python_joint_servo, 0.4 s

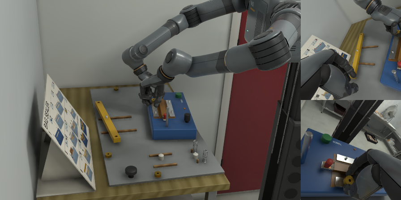R joints 57 36 -71 72 104 -88 -115, 502 -125 90, 1 -1 -100, -91 40 -1, 16, tips 16 31 123, 25 65 124, 6 62 123, -13 40 61. L joints 57 77 -84 125 42 -36 48, 521 150 207, -1 0 -100, -82 57 1, 12, tips 16 -33 124, 25 -61 125, 6 -61 124, -13 -40 67. Torso joints 851. Base. Camera 591 1430 840, -4 -90 -44, -100 3 3
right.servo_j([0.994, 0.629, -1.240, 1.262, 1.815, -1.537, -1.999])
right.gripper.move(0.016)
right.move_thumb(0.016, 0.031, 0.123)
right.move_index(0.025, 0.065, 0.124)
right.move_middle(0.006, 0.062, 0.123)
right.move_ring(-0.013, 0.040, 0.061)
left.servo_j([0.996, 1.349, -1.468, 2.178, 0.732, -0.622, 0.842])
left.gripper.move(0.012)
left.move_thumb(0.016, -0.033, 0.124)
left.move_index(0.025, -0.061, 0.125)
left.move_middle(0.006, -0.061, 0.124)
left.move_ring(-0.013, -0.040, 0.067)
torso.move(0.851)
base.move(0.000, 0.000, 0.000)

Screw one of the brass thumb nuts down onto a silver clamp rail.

right.servo_j([0.814, 0.896, -1.149, 1.594, 1.795, -1.030, -1.284])
right.gripper.move(0.002)
right.move_thumb(0.019, 0.042, 0.120)
right.move_index(0.025, 0.060, 0.123)
right.move_middle(0.006, 0.059, 0.122)
right.move_ring(-0.013, 0.041, 0.058)
left.servo_j([0.996, 1.350, -1.468, 2.180, 0.731, -0.623, 0.843])
left.move_middle(0.006, -0.061, 0.125)
left.move_ring(-0.013, -0.040, 0.066)
